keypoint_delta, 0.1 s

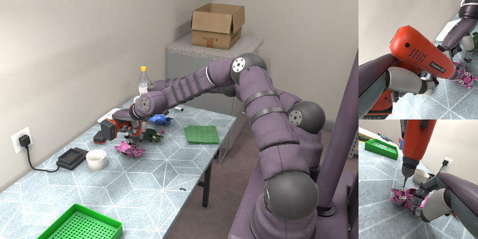R -182 793 1156, -13 91 -38, -77 -34 -54, 0, tips 15 35 139, 24 49 140, 7 50 140, -9 36 58, -23 36 52. L -213 670 1032, -28 96 0, 72 21 -67, 0, tips 57 -42 128, 18 -20 92, 5 -25 73, -8 -21 68, -19 -20 77. Camera 1505, 1 50 87, 100 -2 0

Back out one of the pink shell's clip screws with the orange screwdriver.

R500500500t503524491i496488494m499487493r500500500l500500500 L500497500501501500501501500t517492489i500500496m499496497r498497497l501501494
